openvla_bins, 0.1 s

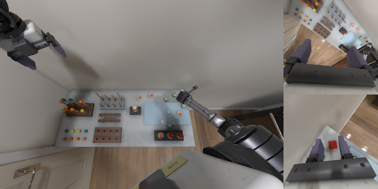R 384 -8 900, 49 -16 86, 69 68 -26, 40. L -333 -129 360, 0 36 93, 86 -47 18, 94. Base. Head -30 69. Camera 925, 0 -36 -93

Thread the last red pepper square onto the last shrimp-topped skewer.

128 129 133 128 128 128 108 128 128 128 128 128 128 255 128 128 128 128 128
